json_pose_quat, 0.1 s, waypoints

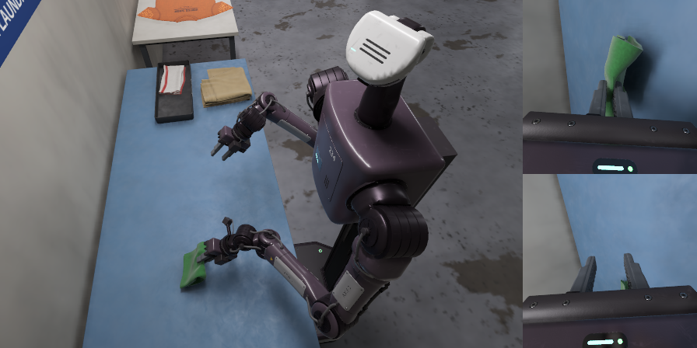R 414 -297 264, 64 0 -77, -77 1 -64, 39. L 511 32 92, 76 0 -65, -65 0 -76, 9. Base. Camera 357 445 1105, -8 -60 -80, -99 14 0
{"right": {"position": [0.414, -0.297, 0.264], "rotation": [0.242, -0.662, 0.667, -0.242], "gripper": 0.039}, "left": {"position": [0.511, 0.032, 0.092], "rotation": [0.297, -0.642, 0.641, -0.297], "gripper": 0.009}, "base": [0.000, 0.000, 0.000]}

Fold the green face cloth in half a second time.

{"right": {"position": [0.414, -0.298, 0.263], "rotation": [0.240, -0.660, 0.668, -0.247]}, "left": {"position": [0.507, 0.031, 0.090], "rotation": [0.298, -0.641, 0.642, -0.297], "gripper": 0.001}}
